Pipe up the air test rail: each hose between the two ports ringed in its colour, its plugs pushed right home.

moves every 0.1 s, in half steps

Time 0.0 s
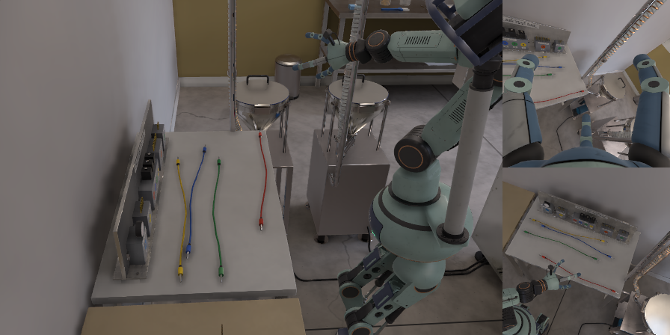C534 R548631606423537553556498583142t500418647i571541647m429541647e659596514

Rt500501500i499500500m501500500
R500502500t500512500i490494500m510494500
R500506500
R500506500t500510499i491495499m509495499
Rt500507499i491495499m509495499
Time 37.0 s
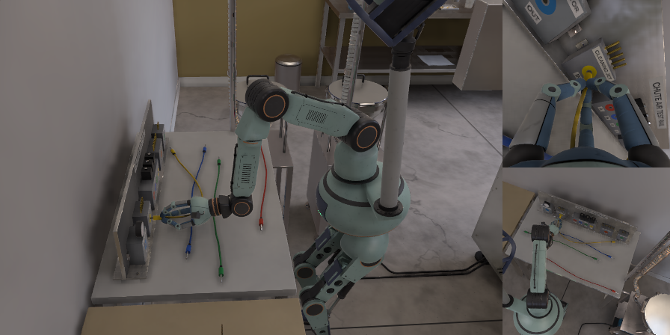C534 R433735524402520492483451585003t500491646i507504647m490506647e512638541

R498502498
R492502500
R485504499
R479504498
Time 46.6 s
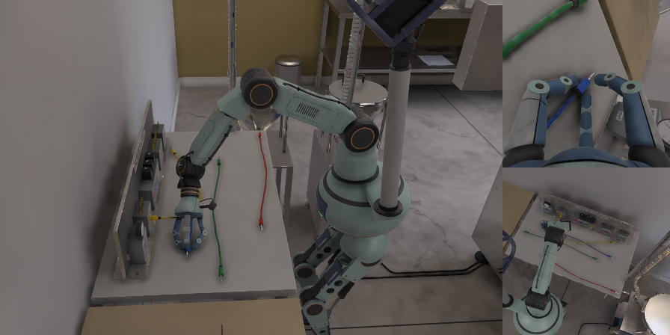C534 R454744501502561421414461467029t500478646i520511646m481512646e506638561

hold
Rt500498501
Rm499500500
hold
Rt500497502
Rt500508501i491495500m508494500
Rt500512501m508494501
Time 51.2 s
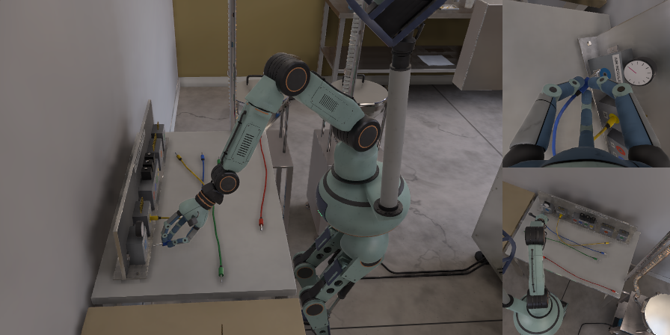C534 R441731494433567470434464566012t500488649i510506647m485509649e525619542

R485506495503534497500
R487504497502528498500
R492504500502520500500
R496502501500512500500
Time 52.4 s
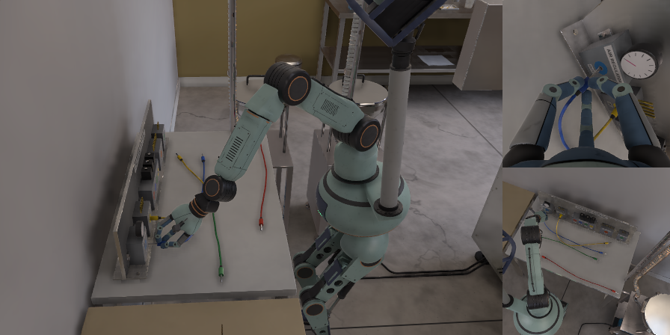C534 R437733495432573492453466582012t500488649i510506647m486509649e526623536

R492502500501512487500
R492502500
R492502500500504498500
R488500501
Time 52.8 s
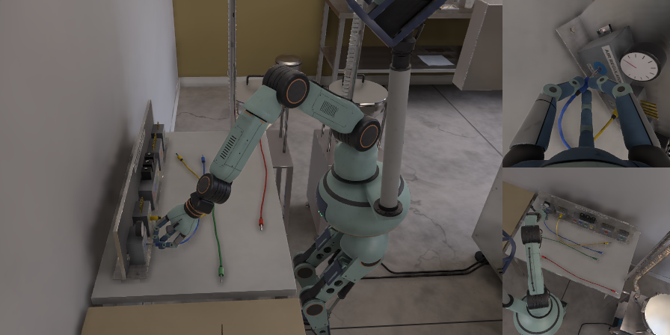C534 R435733495435576495456468584012t500488649i510506647m486509649e525625536

R485500499
R485500499
R487500499
hold
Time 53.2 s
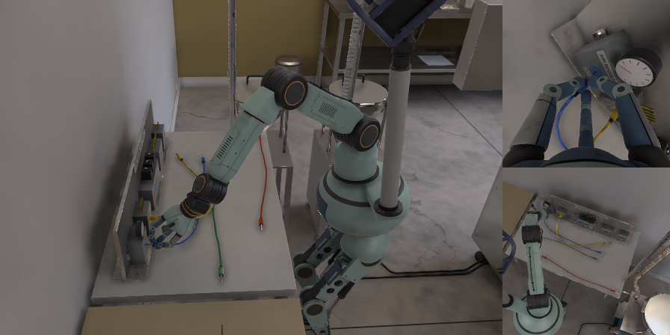C534 R432733494435576495456468584011t500488649i510506647m485508649e523626535

R494500499
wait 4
R496502501m503497499
Rt500501500m501499500
R498504500500500508500t500499500i501500500m499501500
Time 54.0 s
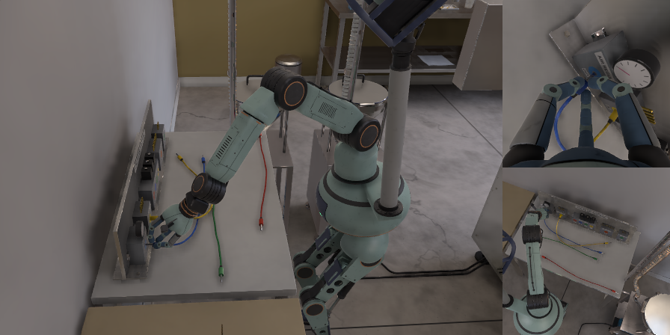C534 R432733494435576495456468584011t500488649i510506647m485508649e523626536

R502506502500500516500t500497500i503502500m497502500
R509508502499500525500t500495500i505503500m495502500
R513510503499500531500t500486498i510506500m490505499
R515508501497500535500t500488497i507504500m495503499
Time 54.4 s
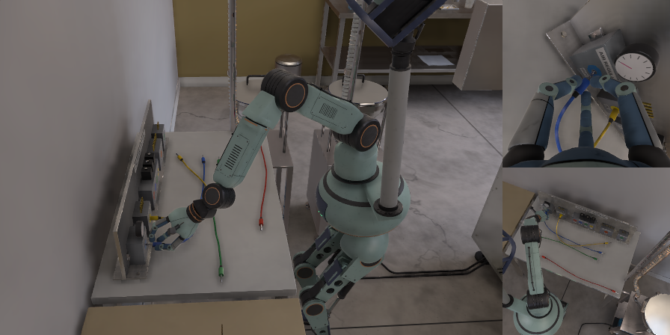C534 R433734495423564495462462584023t500481649i515508647m481511648e524627534

R514508497498498537500t500493497m500501499
R514508497498498537500t500501499i501501500m503499499
R514508499496500538500t500504500
R512508499496500536500
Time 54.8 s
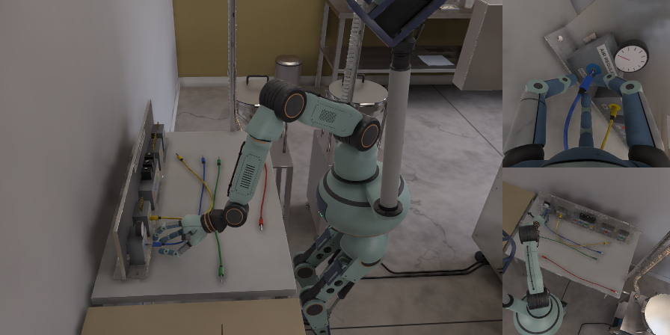C534 R435735495409541493473455585030t500476647i519511647m480511647e522633528

R510508500499500533500
R508506500499500525500
R506506501500500516500
R504504501500500510500
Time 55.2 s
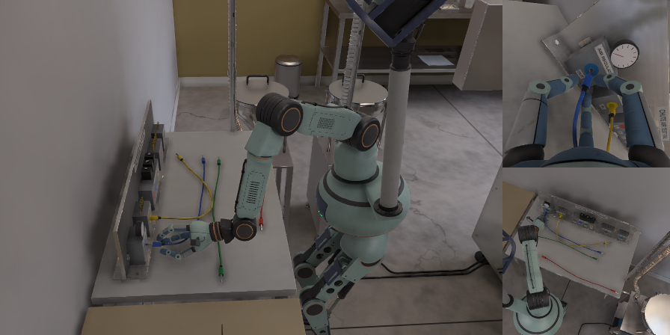C534 R437736495403523492482451585028t500478647i519511647m481511647e520641524

hold
hold
hold
R502500502t500505500i496497500m505497500
R503500503
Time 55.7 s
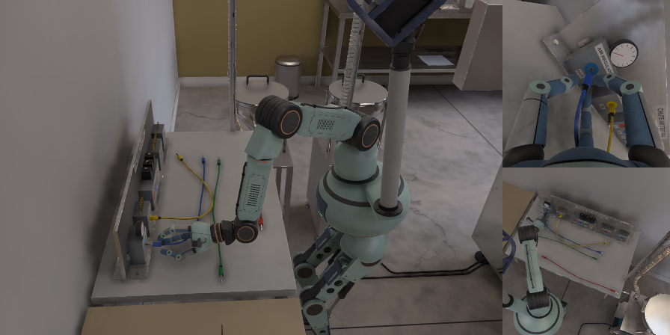C534 R438736495403521492483451585028t500478647i519511647m481511647e520642524

R503500503t500505500i496497500m505497500
R502500502t500505500i495497500m505497500
Rt500505500i495498500m505497500
Rt500505500i495498500m505497500
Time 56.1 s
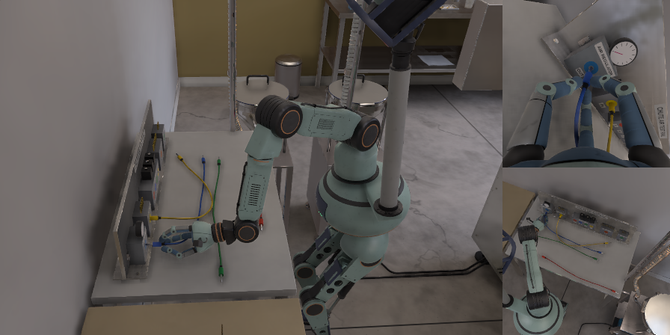C534 R438736495403521492483451585013t500486647i513507647m487507647e520642524

Rt500505500i495497500m501499499
Rt500505500i495497500
R496498499t500500499i495497500
R491496496
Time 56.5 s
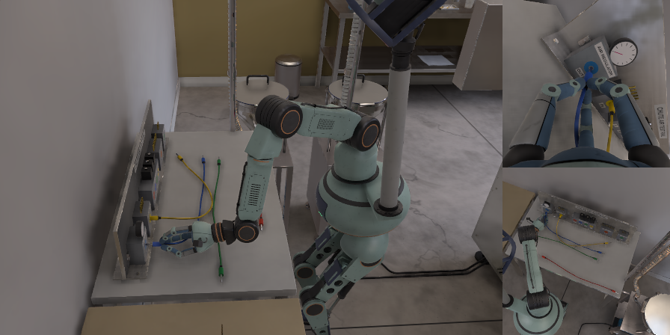C534 R438736495403521492483451585007t500490647i508505647m487508647e520642524

R487496497t500512494i486492491m516490491
R483498498t500516492i484491488m520489488
R479500498498500500500t500513495i488493491m517490491
R473500498t500507497i494496496m510493495
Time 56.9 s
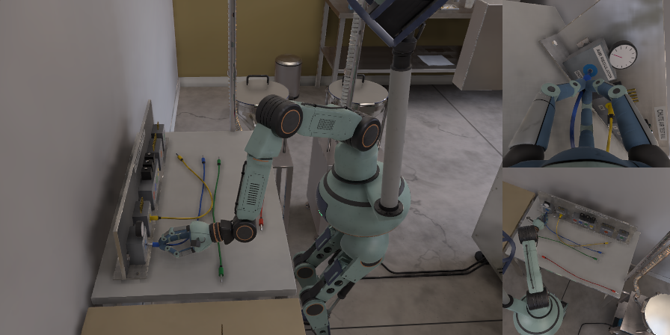C534 R437735495403521492482451585002t500491646i504503645m489508646e520642524

R467500497t500505498i497497497m508494496
R458500497
R452500498
R451502498
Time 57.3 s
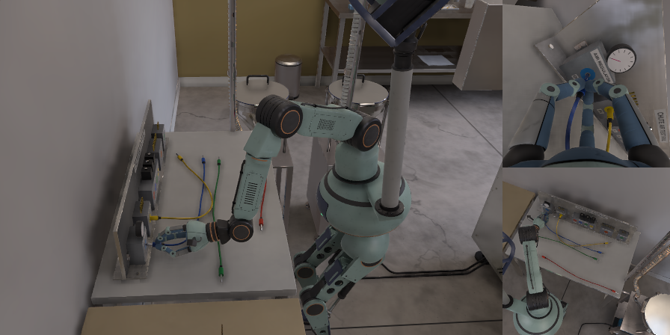C534 R432734494402521492483451586002t500490646i504503644m492510646e519643525

R476508503t500508497i496497497
R491508504t500509496i494497497m503489497
Rt500510495i493496496m504488496
Rt500511495i492495495m505487495
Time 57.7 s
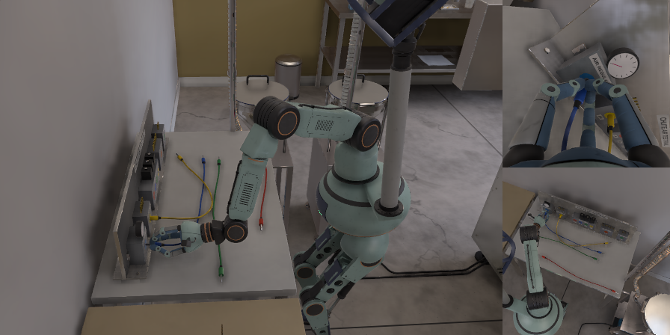C534 R430734493402520492483451586002t500490646i504502644m494511645e518644525

Rt500512495i491495495m506486495
R493508506t500508497i494497497m505493497
R495508505t500502499i499499499m501498499
R495508505t500498500i501501500m498501500
R497508507t500496500i503502500m496501500
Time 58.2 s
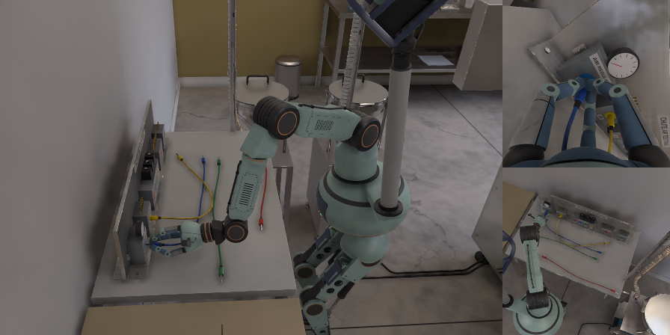C534 R430734493402520492483451586005t500488647i505503645m494512645e518644525

Rt500493499i508505500m493502500
R499506504t500488499i515509501m485504501
R500502502t500489499i515510501m486501501
Rt500493500i509506501m492499501
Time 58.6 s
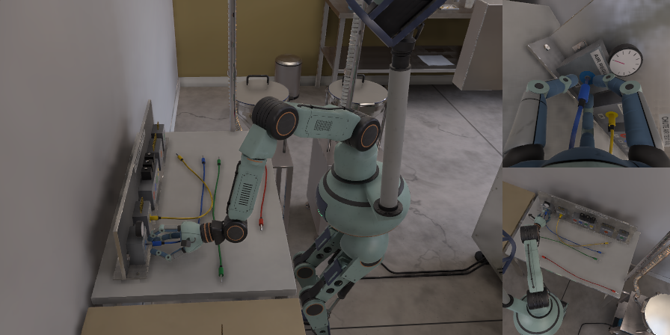C534 R430735494403521492483451586032t500476646i520511646m480514646e518644526

Rt500499500i503502501m498497501
Rt500502501
Rt500502500i499499500
Ri499499500
hold
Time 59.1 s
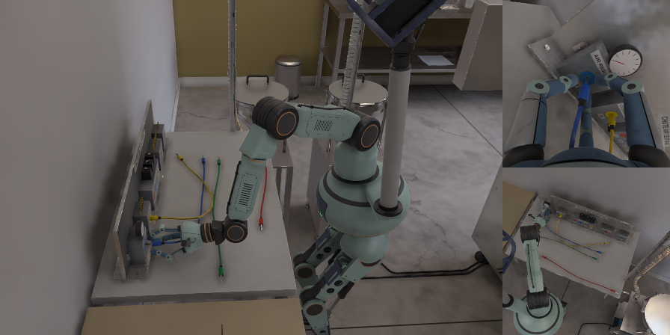C534 R430735494403521492483451586030t500477646i520512646m480512647e518644526

R508500500
R518500500
R525500501
R527500500
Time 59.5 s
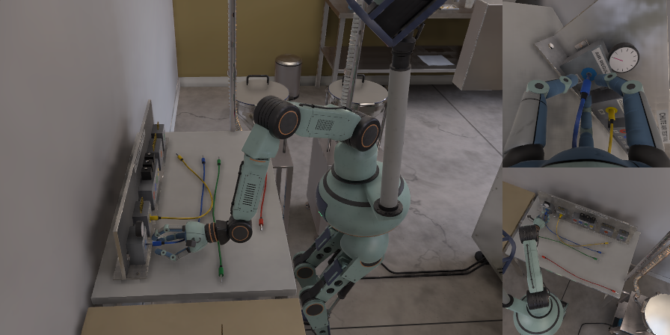C534 R434735494403521492483451586030t500477646i520512646m480512647e519643525

R527500502
R525500501
R518500500
hold
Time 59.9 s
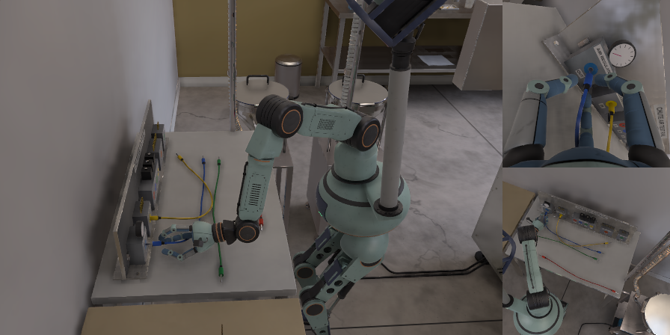C534 R439735494403521492483451586030t500477646i520512646m480512647e521642524

R502500500
R500500500
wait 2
Rt500504500i496498500m504497500
hold
Rt500504500i496498500m505497500
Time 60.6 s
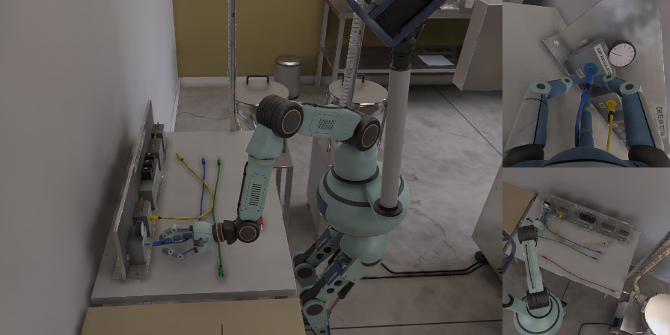C534 R439735494403521492483451586027t500479646i518511647m482511647e521642524

Rt500504500i496497500m505497500
Rt500504500i496497500m505497500
Rt500504500i496497500m505497499
Rt500504500i495498500m506497499
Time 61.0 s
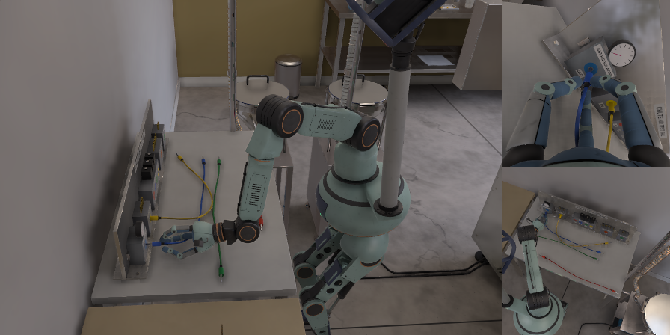C534 R439735495403521492483451586014t500484646i513507647m487507647e521642524

Rt500504500i495498500m505497499
Rt500504500i495498500m501500500
Rt500504500i495497500m499501500
Rt500504501i495497500
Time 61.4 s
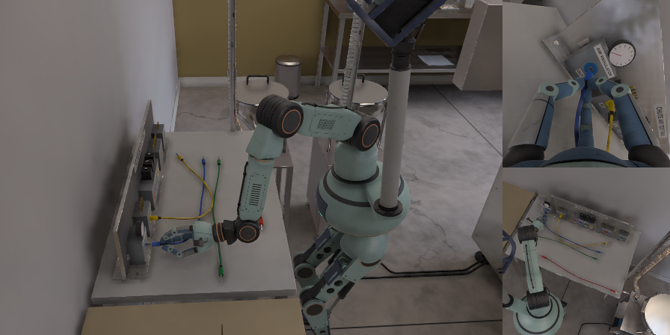C534 R439735495403521492483451586007t500489646i508505647m489506647e521642524

Rt500505500i499499499
Rt500501500i498498499m502499499
Rt500511494i485491490m517491491
Rt500520487i473484480m528484480
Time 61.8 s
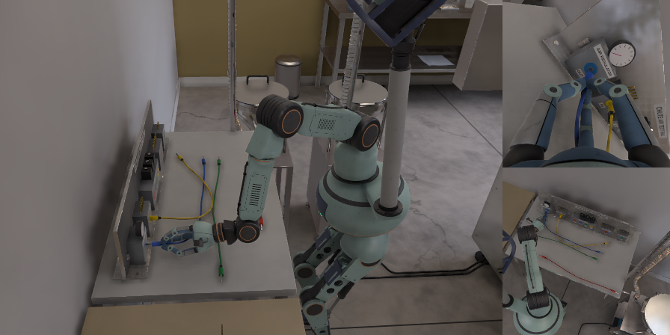C534 R439735494403521492483451586004t500492647i506504647m488507647e521642524

Rt500522486i472484477m530483478
hold
Rt500522485m530483477
Ri472484476
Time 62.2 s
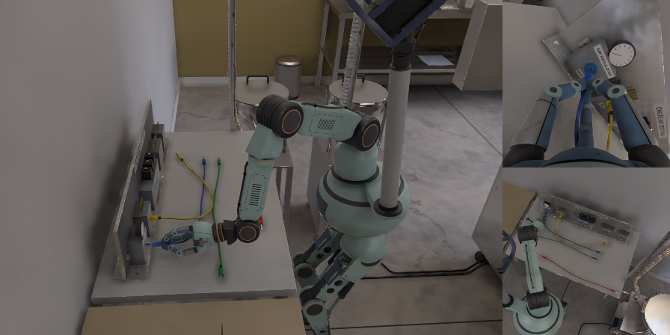C534 R439735494403521492483451586001t500492646i505502646m489506647e521642524

Rt500523484i472484475m531482476
Ri471484474m531482475
Rt500524483m532482474
Ri470483473
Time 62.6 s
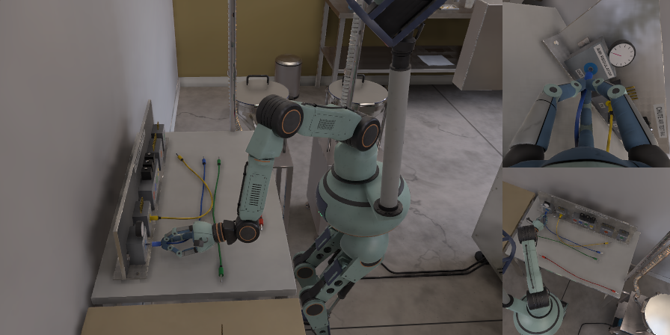C534 R439735494402521492483451586001t500492646i505502646m489506647e521642524

R494500499t500525483i469483472m533481473
R487500499t500525482i469482471m534481472
R481500498t500526481i468482470m534480471
R477500497t500528479i466481466m537479467
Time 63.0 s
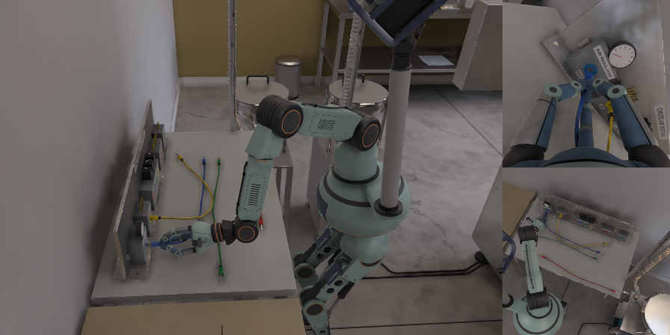C534 R437735494402521492483451586001t500493646i505502646m489506647e520642524

R473502498t500529478i465480465m537479466
R473502500
R469502501t500528479
R465504499
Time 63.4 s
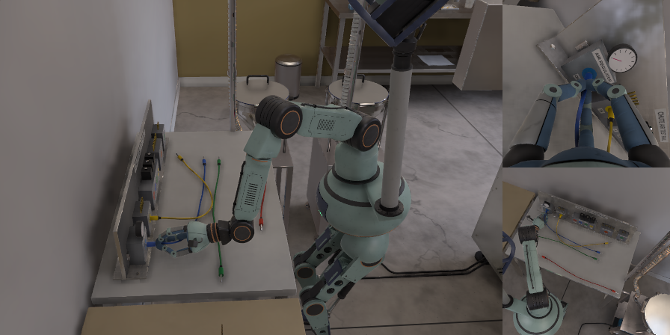C534 R435735494402521492483451586001t500493646i505502646m489507646e519643525

R467504501
R466504501
R466504501
R466506501i466481466
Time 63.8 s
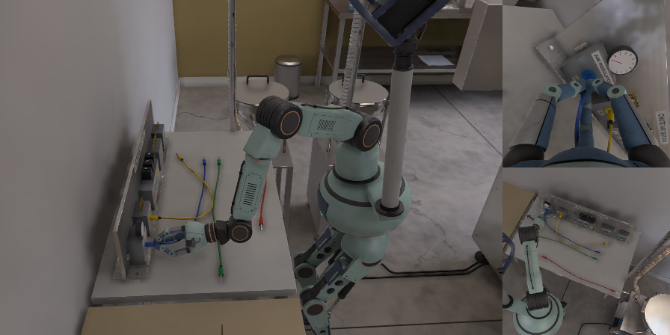C534 R433735493403521492483451585001t500493645i504502645m489506646e519643525

Rm537479467
hold
R465504499
R465502497
R464500496
R462500496
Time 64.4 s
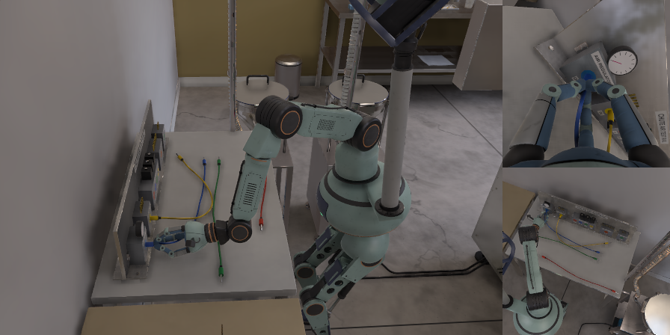C534 R433734493403521492483451586000t500493645i503502645m488506646e519643525

R460500496
Ri468482468
hold
hold
R472502496t500528480i469482469m537481470
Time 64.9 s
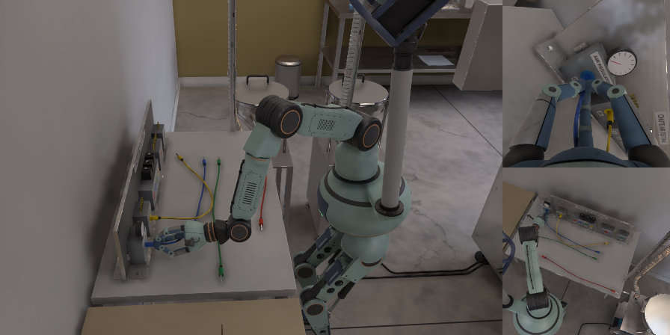C534 R433734493403521492483451585000t500493645i503501644m487505645e519643525

R483502498t500517488i479489482m528486481
R491502498t500498498i501501497m508498496
R498502498t500486501i515510502m494506501
Rt500485501i518511502m492507501
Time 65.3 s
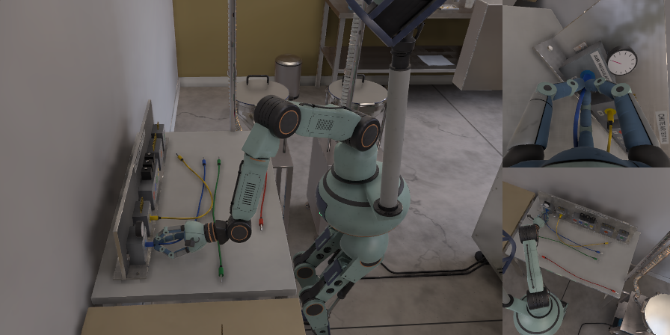C534 R433734494403521493483451586006t500488645i506503643m487506645e519643525

R500500498t500485502i517511504m491507502
Rt500495501i508505502m495503501
Ri502501501m499501501
Rt500502500i499499500m501500500
hold
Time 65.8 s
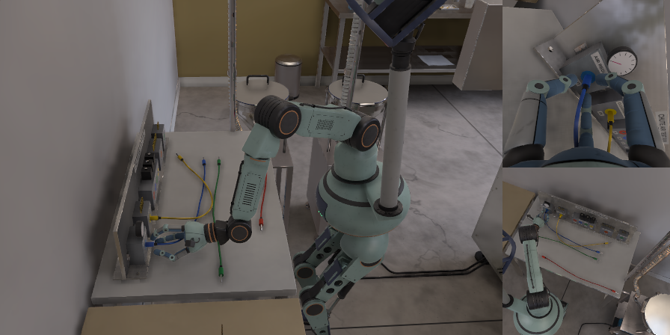C534 R433734493403521492483451586031t500477647i521512647m480512647e519643525

R500498500
R508482500500502500500
R517462504500506498500
R527446521499512496500
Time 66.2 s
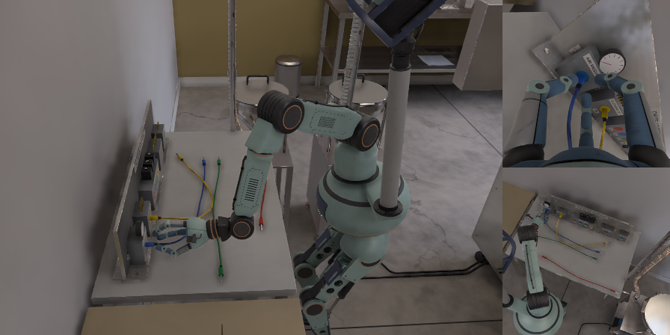C534 R435729494403522495485452586031t500477647i520511647m480512647e521639525

R531442540497518495500
R520462571496524493500
R505486597496526493500
R497498609496526493500
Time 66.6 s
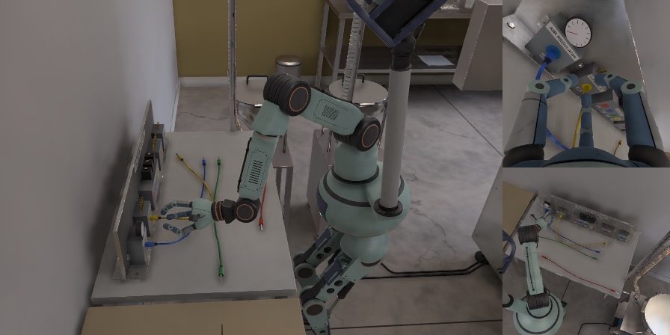C534 R439723511404527511497455589030t500477647i520511647m480512647e525628530

R496500611496524493500
R497500609496524493500
R499500607496526491500
R497500609496526491500
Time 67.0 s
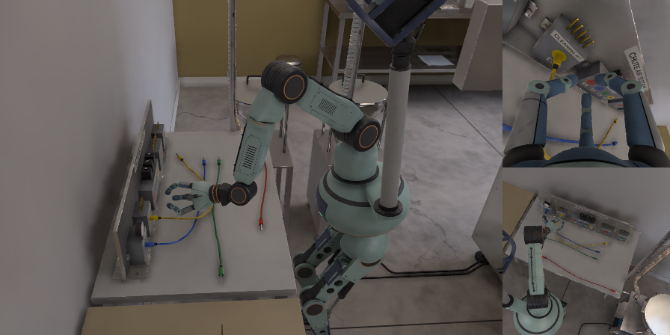C534 R439723536410533527511457590030t500477647i520511647m480512647e524623539

R497500609496526493500
R497500609496526493500
R497500609498526492500
R497500607498524492500
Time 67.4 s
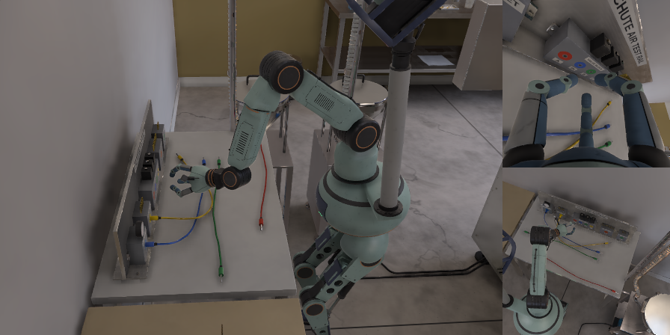C534 R438723560418539542525458587030t500477647i520511647m480512647e522620549

R497500609496524491500
R497500609496524491500
R497500607496526493500
R497500609496526493500
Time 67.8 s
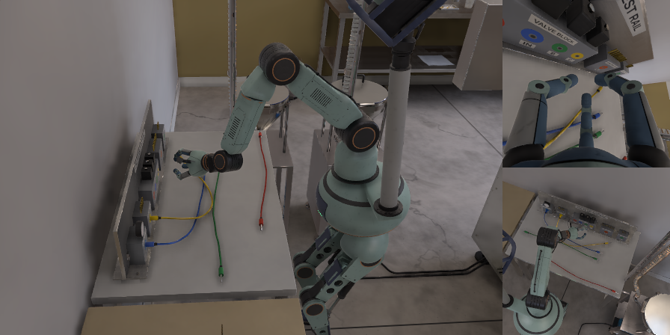C534 R438723584429545554538459583030t500477647i520511647m480512647e521618559

R497502609496524493500
R497504609496524493500
R496512605496526491500
R495532591496526491500
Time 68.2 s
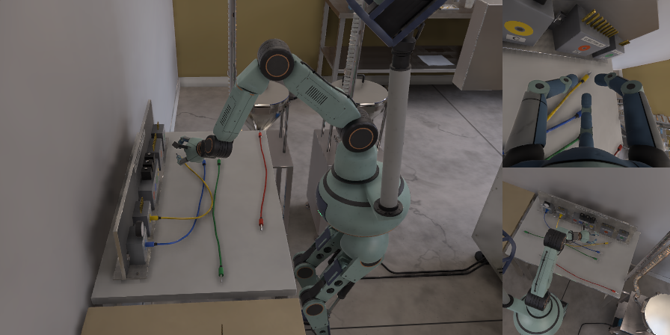C534 R438726608444551565550459576030t500477647i520511647m480512647e518619569

R496550575496524493500
R495552552499518494500
R496542529499512496500
R499526515
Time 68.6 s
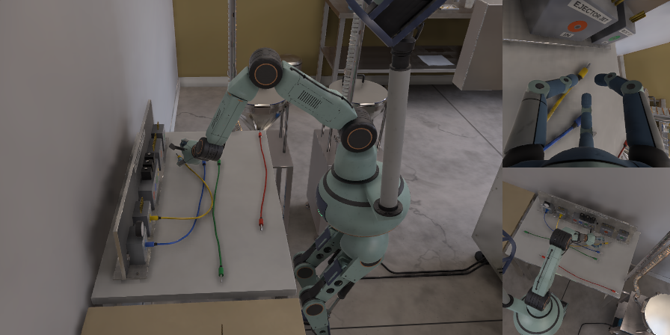C534 R437736618454555570557458570030t500477647i520511647m480512647e512627574

R501508504500502500500
hold
hold
hold
R489502517
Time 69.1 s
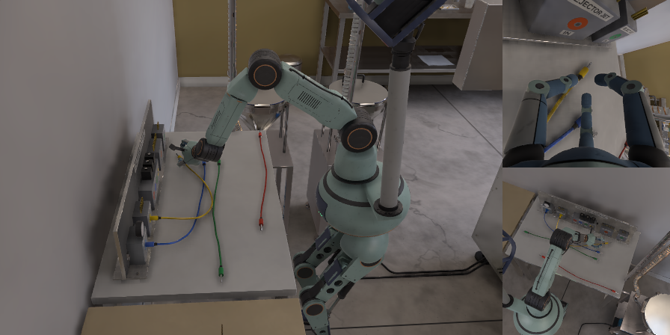C534 R437736618454554570558458570030t500477647i520511647m480512647e511628574

R481506533
R476510542
R478516540
R485520526
